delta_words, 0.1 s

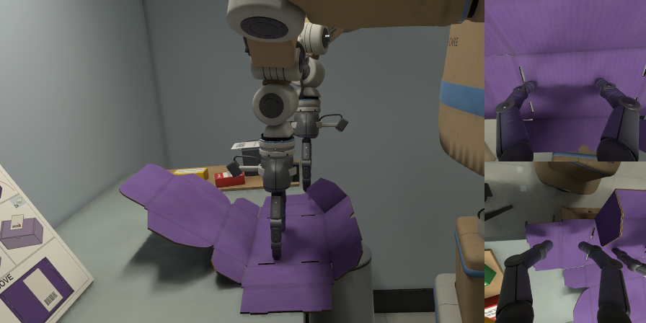R 107 295 948, -10 98 -19, -13 -21 -97, 42, tips 0 -28 146, 0 30 147. L 28 327 751, -7 100 0, 14 1 99, 97, tips 0 57 146, 0 -57 147. Base. Camera 344, -3 24 97, 99 11 0

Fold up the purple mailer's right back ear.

R left 43 down 3 away 33 tipleft 1 close 1t500500500i500499500 L left 1 down 7 near 2 tipaway 0 close 15t500498501i500503501 B500500500
